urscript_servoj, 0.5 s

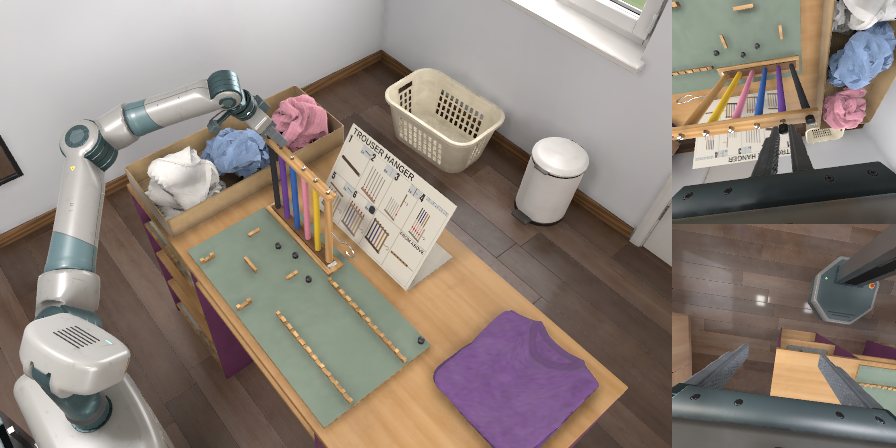R joints 31 109 -8 125 -63 99 -149, 332 -505 312, 0 0 -100, 0 100 0, 128. L joints 120 56 -102 83 92 -77 27, 742 453 362, 50 0 -87, 0 100 0, 17. Torso joints 657. Base. Camera 143 -552 1442, 39 49 -78, 79 -62 0
servoj([0.5399, 1.8944, -0.1470, 2.1751, -1.1009, 1.7358, -2.6092]) # right
rq_move(0) # right
servoj([2.0861, 0.9701, -1.7883, 1.4435, 1.5995, -1.3461, 0.4691]) # left
rq_move(222) # left
set_torso([0.657])
set_base([0.000, 0.000, 0.0000])

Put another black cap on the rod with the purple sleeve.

servoj([2.0666, 0.9806, -1.7889, 1.4610, 1.5870, -1.3283, 0.4786]) # left
rq_move(255) # left
set_base([0.000, 0.000, -0.0002])
